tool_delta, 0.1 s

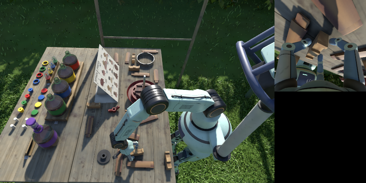R -5 1131 371, 32 94 6, -17 0 99, 56, tips 0 -36 147, 31 18 147, -31 18 146. Base. Camera 1165, 2 79 61, 100 -3 0

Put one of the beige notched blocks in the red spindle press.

R500500500500500500494t500506500i495497500m505497500 B500500500
